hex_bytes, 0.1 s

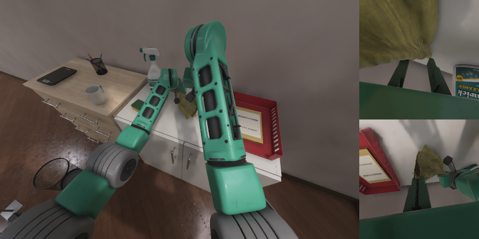R 79 338 392, 8 93 36, -98 0 22, 2. L 10 489 603, 24 78 58, -96 9 28, 41. Base. Head 23 52. Camera 660, 0 79 62, 100 0 0

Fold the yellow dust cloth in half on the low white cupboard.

800800800800800800FFF8317FE84F800800800850800800800800800
